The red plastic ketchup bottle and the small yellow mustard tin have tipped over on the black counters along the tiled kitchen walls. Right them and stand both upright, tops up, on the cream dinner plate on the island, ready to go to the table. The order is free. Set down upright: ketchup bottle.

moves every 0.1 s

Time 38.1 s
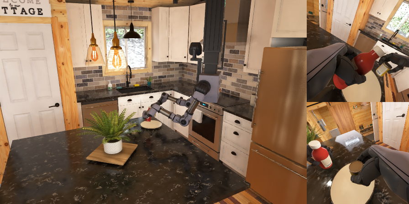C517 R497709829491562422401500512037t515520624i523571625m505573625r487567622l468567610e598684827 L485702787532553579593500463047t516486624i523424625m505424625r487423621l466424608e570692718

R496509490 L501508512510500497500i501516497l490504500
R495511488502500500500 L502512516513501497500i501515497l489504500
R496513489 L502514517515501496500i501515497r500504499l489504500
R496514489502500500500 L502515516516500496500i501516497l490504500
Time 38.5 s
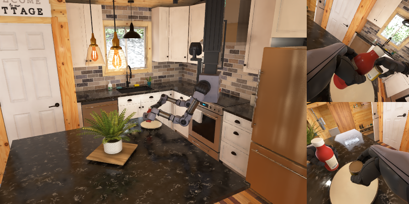C517 R496713824491563423401500512037t515520624i523571625m505573625r487567622l468567610e597685823 L486707794535536587592502462046t516486624i523424625m505424625r486422621l466423608e569692718

R496516490502500500500 L501517514515500496500i501515497r500504500l490504500
R497516492502500500500 L501519513515500496500i501515497r500504500l490504500
R497517494502500500500 L500520512515500496500i501515497r500504500l490505501
R498518496502500500500 L500522509513500496500i501515497r500505499l490505501
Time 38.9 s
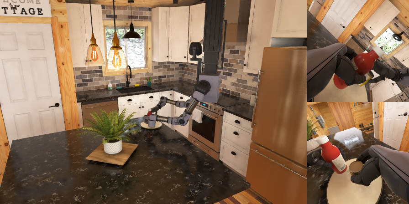C517 R494721821491566425401500512037t515520624i523571625m505573625r487567622l468567610e596685820 L486714800537513592592505462046t515486624i523424625m505424625r486422622l466423608e564690718

R499517497 L500520505509500497500i501515497r500505499l490505500
R499513498 L500516503i501515497r500505499l489503500
R499509499 L500510501501500500500i501515497r500504499l489503500
L499504501i501515497r500504499l490504500
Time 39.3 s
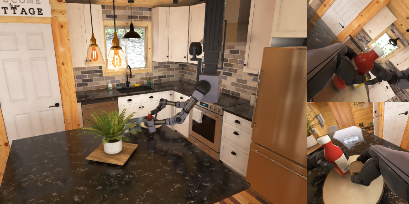C517 R494727820491566426401500511037t515520624i523571625m505573625r487567622l468567610e595684820 L487721802537503593593506463046t515486624i523424625m505424625r486423621l466423608e558686719

L499501500i501515497r500504499l490504500
Li501515497l490504500
Li501515497r500504500l490505500
R500501500 L499500500i501515497r500504500l490505501
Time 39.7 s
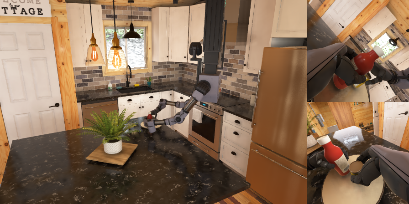C517 R494727820491566426401500512037t515520624i523571625m505573625r487567622l468567610e595684820 L487721802537504593593506463046t515486624i523424625m505424625r486422621l466423608e557686719

R500502500 L499502500i501515497r500504500l490505501
R500504500 L500503500i501515497r500505499l490505500
R500504501 L500504500i501515497r500505499l490504500
R500504501 L500504500i501515497r500505499l490503500
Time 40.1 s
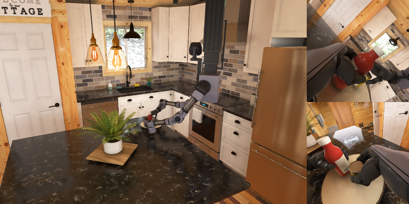C517 R494728820491566426401500512037t516520624i523571625m505573625r487567621l468567610e595684820 L487723802537504593593506463046t515486624i523425625m505424625r487423621l466424608e556685719

R500500500 L499497500i501515497r500504499l490504500
Li501515497r500504499l490504500
Li501515497r500504499l490504500
Li501515497r500504500l490505501
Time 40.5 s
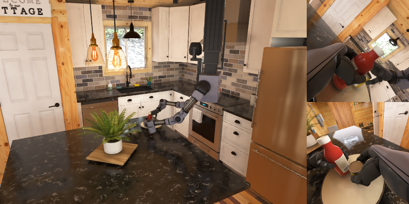C517 R494728820491566426401500512037t515520624i523571625m505573625r487567621l468567610e595684820 L487722802537504593593506463046t515486624i523425625m505424625r486422621l466423608e556685719

Li501515497r500504500l490505501
Li501515497r500504500l490504500
L500500501i501515497r500505499l490503500
R500500501 L500502501i501515497r500505499l490503500
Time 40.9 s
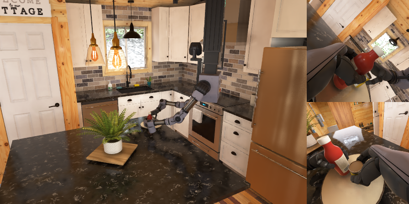C517 R494728820491566426401500512037t515520624i523571625m505573625r487567621l468567610e595684820 L487723802537504593593506463046t515486624i523425625m505424625r486423622l466423608e556685719

L499504500i501515497r500505499l490504500
L499504500i501515497r500505499l490504500
L500504500i501515497r500505499l490504500
R500500500 L500504500i501515497r500504499l490504500
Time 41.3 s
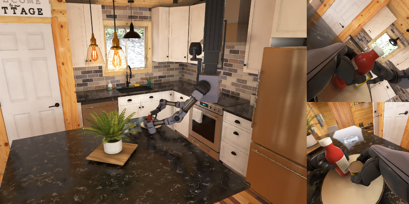C517 R494728820491566426401500512037t515520624i523571625m505573625r487567621l468567610e595684820 L486724802537503593593506463046t516486624i523424625m505424625r487423621l466424608e554684720

L500499500t502467491i501515497m500510497r500504499l490505501
Li501516497r500504500l490504501
Li501516497r500504500l490504501
Li501516497r500504500l490503500
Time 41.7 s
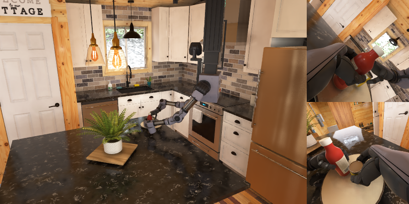C517 R494728820491566426401500512037t515520624i523571625m505573625r487567621l468567610e595684820 L487724802537504593593506463046t516485624i523424625m505424625r487423622l466424609e555684720

Li501516497r500505499l490503500
Li501516497r500505499l490503500
Rt501519496i500491498m500492498r500499500 L500500500t501474494i500512498m500509498r500504499l494503500
Rt500507499i500496499m500497499 Lt500490499i501505500m500503500r500501500l497501500
Rt500499500i500501500m500501500r500501500 Lt500501500i500499500m500499500r500499500
Rl500501500 Ll500499500
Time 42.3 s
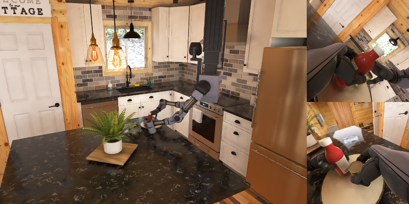C517 R494728820491566426401500512040t515518625i523572625m505574625r487568622l468567610e595684820 L487724802537504593593506463050t516488624i523423626m505423625r486422621l466423608e555684720

Ri500501500m500501500r500501500l500502500 Li500499500m500499500r500499500l500499500
Rt500500499i500501500m500501500r500501500 Lt500499500m500499500r500499500l500498500
Rt500498500i500503500m500503500r500503500l499503500 Lt500502500i500498500m500497500r500497500l499497500
Rt500494500i501507500m500506500r499507500l498507500 Lt500505500i501494500m500494500r499494500l499495500
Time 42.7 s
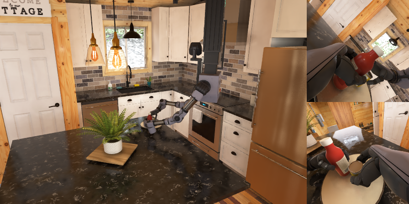C517 R494728820491566426401500512044t515517624i523574626m505576625r487570622l467569610e595684820 L487724802537504593593506463053t516489624i523421626m505421625r486420621l465421608e555684720

Rt500492500i501510500m500509500r499513500l497512500 Lt499508500i501489500m500491500r499491500l498492501
Rt500493500i501509500m500508500r499513500l497512500 L500500499t499508500i501489500m500490500r499489500l498490500
Rt500496500m500504500 Lt499506500m500492500l499494500
Rl499505500 Lr500496500
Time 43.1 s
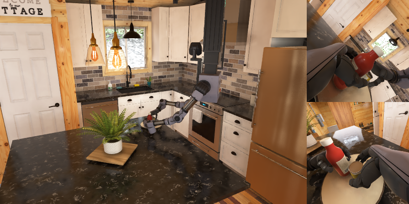C517 R494728820491566426401500512060t515509624i524584626m505584625r486584622l465582610e595684820 L487724802537504593593506463073t515497624i524409626m505410625r485408622l463411609e555684719

Lt500501500
Rr500501500
R500499501i500501500m500501500r500502500l500501500 L499500499t500501500i500499500m500499500r500499500
R501495505t500496500i500504500m500504500r500505500l499503500 L497498493t500504500i500495500m500495500r500496500l499497499
R501489511t500499500i500501500m500501500r500501500l500501500 L494495486t500501500i500499500m500499500r500499500
R502485517t500496500i500504500m500504500r500503500l500502500 L492491480496500501500t500503500i500497500m500497500r500497500l499495498
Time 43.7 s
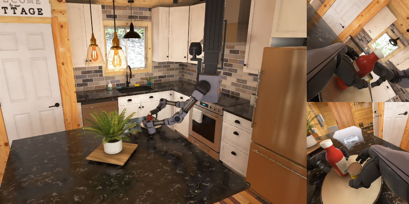C517 R494726822491567426401500512065t515507624i524587626m505587625r486587622l464587610e595684821 L485723799537504593593506463080t515501624i525406626m505406625r485406622l463409608e555685717

R502481521499500500500t500495500i500505500m500505500r500505500l499504499 L491486477492499502500t500505500i500495500m500495500r500495500l499494498
R503480523498500500500 L492482476488499503500t500505500m500495500
R503481524498500500500l499503499 L492479477486500504500
R502481524498500500500 L491477479485499504500
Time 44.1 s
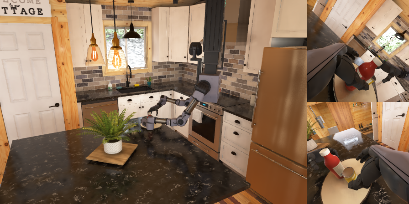C517 R495718832491565425401500512074t515502624i525591626m505591625r485592622l463591609e595682828 L481716788536521591593503463089t515505624i525401626m505402625r485401622l461403606e562690710

R502481524498500500500 L491476481485499504500
R503482523498500500500 L493476483485500504500
R503483524498500500500 L494475483485500504500
R502485522498500500500 L494477485487500504500
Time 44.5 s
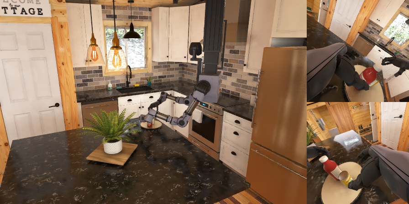C517 R496710842491563423401500512075t515502624i525591626m505592625r485592622l463591608e595679837 L478706780533544584593501463089t515506624i525401626m505401625r485401622l461403606e563691708

R502487518498500500500 L495480488488500504500
R501492511 L497488493493500502500
hold
R500500500
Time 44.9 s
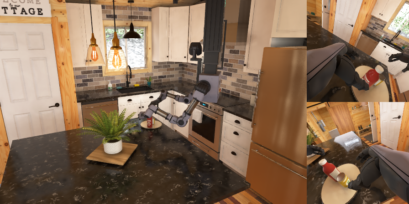C517 R497706847491562422401500512075t515502624i525591626m505592625r485592622l463591608e595677841 L476701776531554578593500464089t515506624i525401626m505401625r485401622l461403606e562690708

hold
hold
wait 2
L500500501
hold
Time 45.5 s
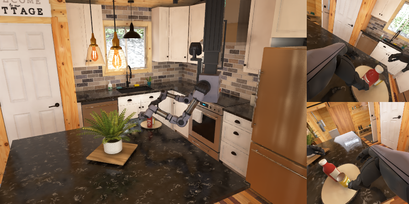C517 R497706847491562422401500512075t515502624i525591626m505592625r485592622l463591608e595677841 L476701776531554578593500464089t515506624i525401626m505401625r485401622l461403606e562690708

hold
hold
hold
hold
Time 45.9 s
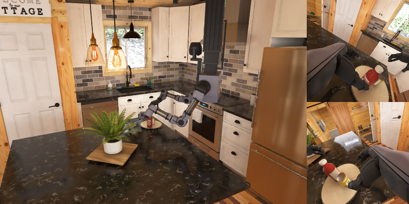C517 R497706847491562422401500512075t515502624i525591626m505592625r485592622l463591608e595677841 L476701776531554578593500464089t515506624i525401626m505401625r485401622l461403606e562690708

hold
hold
hold
hold
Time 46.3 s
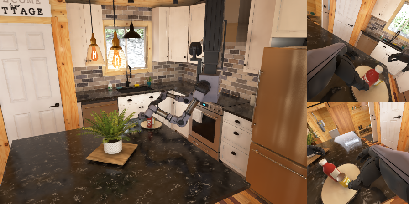C517 R497706847491562422401500512075t515502624i525591626m505592625r485592622l463591608e595677841 L476701776531554579593500464089t515506624i525401626m505401625r485401622l461403606e562690708

done
